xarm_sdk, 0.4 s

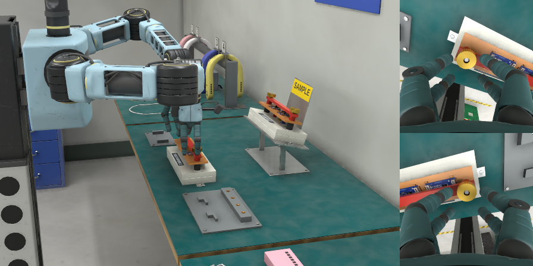R 395 -97 905, 0 0 -100, -20 -98 0, 38, tips 18 -27 131, 19 27 131, -19 27 131, -19 -27 131. L 394 81 904, 0 0 -100, 40 -92 0, 38, tips 18 27 131, 19 -27 131, -19 -26 131, -19 27 131. Base. Camera 80 -1548 1436, 22 92 -31, 97 -23 0
right.set_servo_cartesian([394.8, -97.3, 904.5, 179.9, 0.0, -11.7])
right.set_gripper_position(289)
right.move_thumb(18.1, -27.0, 130.9)
right.move_index(18.6, 27.2, 131.1)
right.move_middle(-18.6, 27.2, 131.1)
right.move_ring(-18.6, -27.1, 131.2)
left.set_servo_cartesian([394.4, 81.2, 903.5, -179.9, 0.0, 23.5])
left.set_gripper_position(288)
left.move_thumb(18.5, 27.0, 131.4)
left.move_index(18.6, -27.1, 130.8)
left.move_middle(-18.6, -26.4, 130.8)
left.move_ring(-18.6, 26.8, 131.1)
base.move(0.0, 0.0, 0.0)

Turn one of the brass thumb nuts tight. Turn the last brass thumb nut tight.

right.set_servo_cartesian([399.6, -114.5, 904.9, 180.1, 0.1, 48.5])
right.set_gripper_position(288)
right.move_thumb(18.1, -27.0, 130.4)
right.move_index(18.6, 27.0, 131.1)
right.move_middle(-18.6, 26.8, 131.2)
right.move_ring(-18.6, -26.8, 131.3)
left.set_servo_cartesian([409.5, 70.3, 903.8, -180.2, 0.1, 84.0])
left.set_gripper_position(286)
left.move_thumb(18.5, 26.9, 131.5)
left.move_index(18.6, -26.8, 130.8)
left.move_middle(-18.6, -26.4, 130.9)
left.move_ring(-18.6, 26.3, 130.7)
